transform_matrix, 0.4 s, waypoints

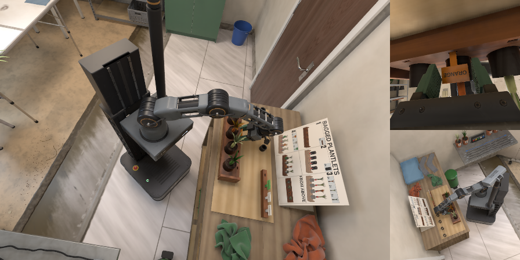R 430 326 99, -54 -28 -80, 47 -88 0, 55. Base. Camera 468 -260 965, -25 41 -88, 74 67 11
matrix: 0.701 0.471 -0.535 0.430 0.378 -0.882 -0.281 0.326 -0.605 -0.005 -0.796 0.099; gripper: 0.055
base: 0.000 0.000 0.000

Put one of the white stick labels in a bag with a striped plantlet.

matrix: 0.705 0.463 -0.538 0.439 0.372 -0.886 -0.276 0.331 -0.604 -0.005 -0.797 0.112
